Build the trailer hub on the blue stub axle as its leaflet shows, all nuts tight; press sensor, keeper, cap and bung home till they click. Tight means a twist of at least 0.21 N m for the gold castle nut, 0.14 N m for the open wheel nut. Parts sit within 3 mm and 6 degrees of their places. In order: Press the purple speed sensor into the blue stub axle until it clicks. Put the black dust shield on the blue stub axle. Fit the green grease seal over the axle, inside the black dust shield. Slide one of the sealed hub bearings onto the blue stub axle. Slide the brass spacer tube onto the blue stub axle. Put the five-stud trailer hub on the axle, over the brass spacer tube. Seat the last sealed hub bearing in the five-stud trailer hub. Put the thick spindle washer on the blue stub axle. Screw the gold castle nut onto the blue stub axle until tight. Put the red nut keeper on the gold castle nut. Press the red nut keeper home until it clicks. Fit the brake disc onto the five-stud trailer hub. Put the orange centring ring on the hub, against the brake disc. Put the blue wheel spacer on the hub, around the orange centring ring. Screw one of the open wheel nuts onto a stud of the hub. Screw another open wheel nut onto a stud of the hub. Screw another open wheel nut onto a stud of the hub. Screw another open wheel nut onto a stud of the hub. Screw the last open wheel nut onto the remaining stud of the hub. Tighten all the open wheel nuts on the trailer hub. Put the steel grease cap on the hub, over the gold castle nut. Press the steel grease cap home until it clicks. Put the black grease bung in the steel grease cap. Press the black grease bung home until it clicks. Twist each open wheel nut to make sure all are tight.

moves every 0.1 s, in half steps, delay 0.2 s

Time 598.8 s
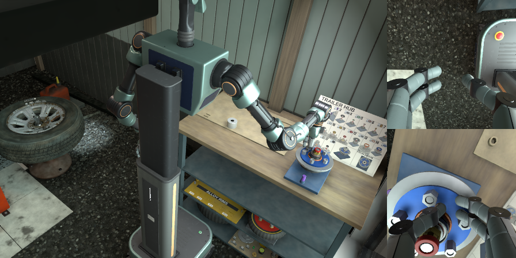C539 R664767555500600500517500599014t500482646i512514647m488514647e606713500 L444848606489599506574512433030t500524645i512477647m488477647e426725563

hold
Rt500504499
Rt500506499
Rt500505499
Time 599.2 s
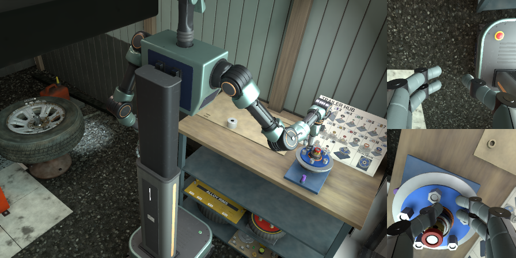C539 R663764554500600500517500598018t500479647i512514647m488514647e606711499 L444848606490599506574512433030t500524645i512477647m488477647e426725563

Rt500503499
R496496501
hold
hold
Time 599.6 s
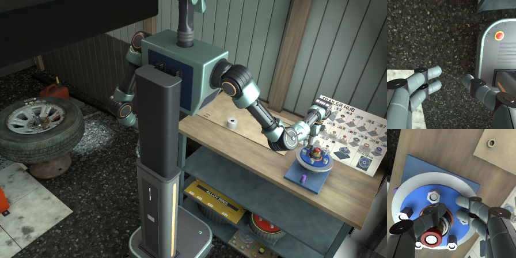C539 R663764554500600500518500598013t500484646i512514647m488514647e607711499 L444848606489599506574512433030t500524645i512477647m488477647e426725563

R498498500
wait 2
R500484500t500493500i500507500m500508500
R500468500t500491500i500509500m500509500
R500462500
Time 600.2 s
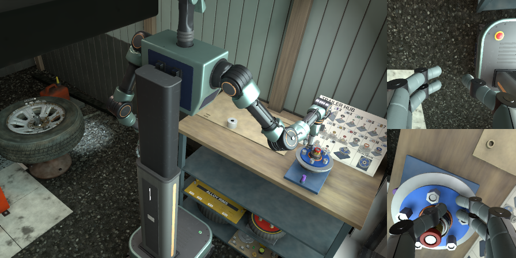C539 R663764555500600500518500598012t500485645i512514647m488514647e606712499 L444848606489599506574512433030t500524645i512477647m488477647e426725563

R500466500
R500478500
hold
hold
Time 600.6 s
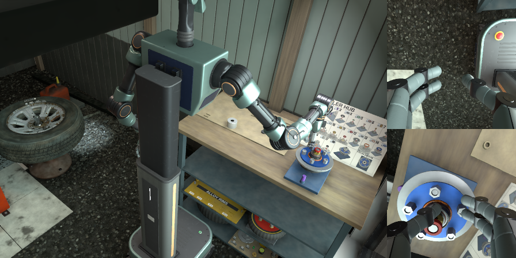C539 R664758555500600500518500598029t500476646i512522647m488522647e608709499 L444848606489599506574512433030t500524645i512477647m488477647e426725563

R498498500
R498498500500496498500t500503500i500497500m500497500
R500498500500482498500t500503499i500497499m500497499
R504500501500464500500t500503500i500497500m500498500
R507498503500450500500t500503499i500498499m500498499
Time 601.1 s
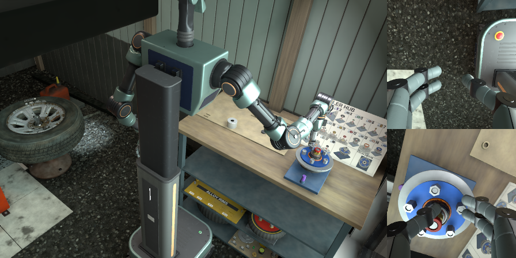C539 R664757555501600500517500599029t500476645i512523647m488522647e609709499 L444848606489599506574512433030t500524645i512477647m488477647e426725563

R509498504500440500500t500499500i500501500m500501500
R509498504498436500500t500500501i500500501m500500501
R509498504500434500500i500500501m500500501
R509498504500434500500
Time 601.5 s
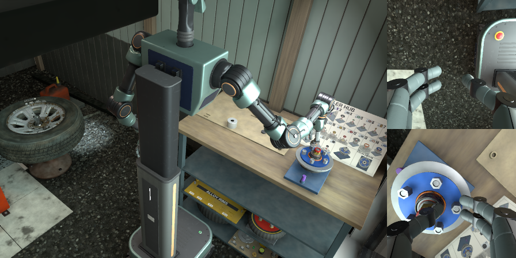C539 R666757556500600500483500599023t500479645i512520646m488520646e609709501 L444848606489599506574512433030t500524645i512477647m488477647e426725563

R509496504500434498500
R509498504500434498500
R509498504500434500500
R509498504500434500500
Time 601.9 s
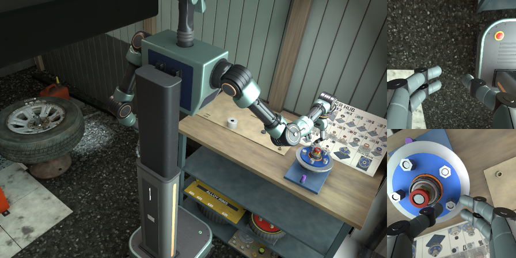C539 R668757557500600500440500580024t500479646i512520647m488520647e610709504 L444848606489599506574512433030t500524645i512477647m488477647e426725563

R509498504500434500500
R509500504500434500500
R507504503500438500500
R505522503500452498500
